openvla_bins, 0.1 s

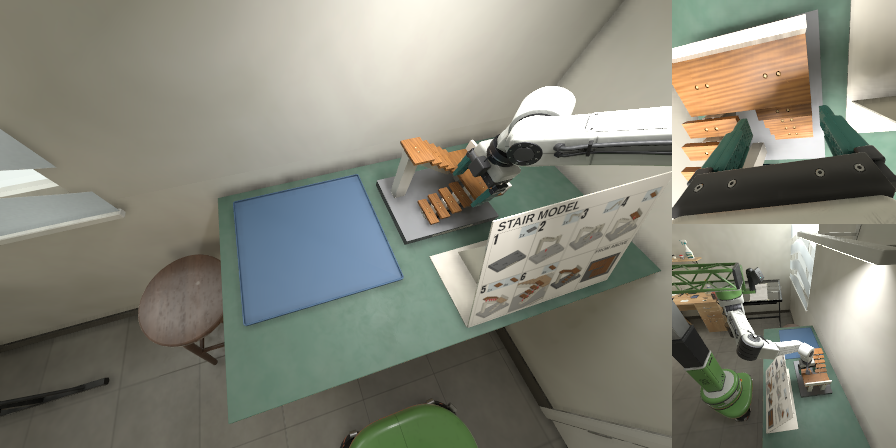R 348 -99 609, -3 39 92, 28 89 -36, 88. Base. Head -17 60. Camera 616, 0 -50 -87

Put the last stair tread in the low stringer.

137 120 116 123 129 127 255 128 128 128 128 128
